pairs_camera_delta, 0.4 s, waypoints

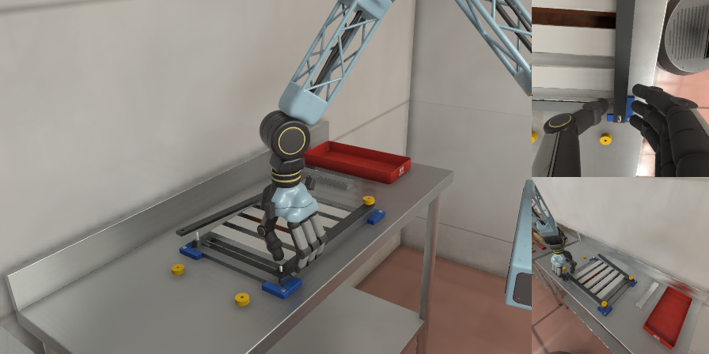R 52 171 1115, 6 92 40, 78 21 -59, 37, tips 0 -31 176, 30 28 178, 0 29 178, -30 28 178. Camera 665, -5 -92 -40

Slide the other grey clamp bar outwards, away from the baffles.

position x=+1 y=+11 z=+4 rotation rx=+0.0 ry=+0.0 rz=+0.1 grip=-1 thumb thumb_x=+0 thumb_y=+0 thumb_z=+0 index index_x=+0 index_y=+1 index_z=+0 middle middle_x=+0 middle_y=+0 middle_z=+0 ring ring_x=+0 ring_y=-1 ring_z=+0
